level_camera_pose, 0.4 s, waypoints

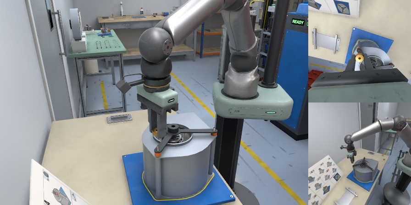R 1 342 563, 0 100 1, -59 -1 81, 24. Base. Camera 586, -1 42 91, 100 2 0
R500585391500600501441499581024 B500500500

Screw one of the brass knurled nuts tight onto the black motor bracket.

R500586390500600500441500581000
